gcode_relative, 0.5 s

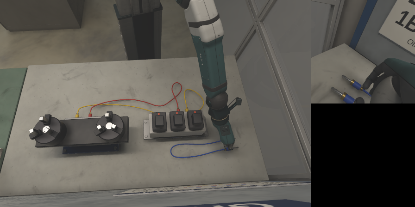R 756 157 45, 3 25 -97, 99 -14 -1, 11, tips 18 29 107, 17 65 108, 6 44 73. Base. Camera 829 -185 844, -38 11 -92, 31 95 -1

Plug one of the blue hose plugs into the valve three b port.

G91 G1 X0.6 Y-0.2 Z-0.6 A0.1 B0.2 C-0.1 S10.7
